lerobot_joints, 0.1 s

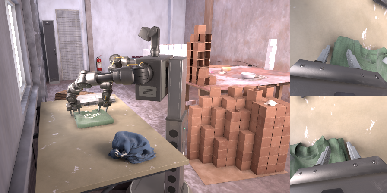R joints 95 -6 -132 94 -69 -19 63, 548 -113 824, 42 -30 -86, -74 -66 -13, 52. L joints 85 4 -126 49 -25 22 -73, 717 38 825, 24 -46 -86, -74 -66 14, 52. Torso joints 736. Base. Camera -394 1518 1467, 31 -91 -27, -95 -32 0
{"right_j1.pos": 94.9, "right_j2.pos": -6.4, "right_j3.pos": -132.4, "right_j4.pos": 94.0, "right_j5.pos": -69.4, "right_j6.pos": -19.4, "right_j7.pos": 63.1, "right_grip.pos": 47, "left_j1.pos": 85.2, "left_j2.pos": 4.2, "left_j3.pos": -126.3, "left_j4.pos": 48.6, "left_j5.pos": -24.9, "left_j6.pos": 21.9, "left_j7.pos": -72.8, "left_grip.pos": 47, "t1.pos": 735.6, "forward.pos": 0.0, "left.pos": 0.0, "turn_left.pos": 0.0}

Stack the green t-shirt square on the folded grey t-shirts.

{"right_j1.pos": 94.6, "right_j2.pos": -6.5, "right_j3.pos": -132.6, "right_j4.pos": 93.6, "right_j5.pos": -69.2, "right_j6.pos": -19.6, "right_j7.pos": 62.9, "right_grip.pos": 47, "left_j1.pos": 84.7, "left_j2.pos": 4.0, "left_j3.pos": -126.4, "left_j4.pos": 48.0, "left_j5.pos": -24.7, "left_j6.pos": 22.0, "left_j7.pos": -72.9, "left_grip.pos": 47, "t1.pos": 735.5, "forward.pos": 0.0, "left.pos": 0.0, "turn_left.pos": 0.0}
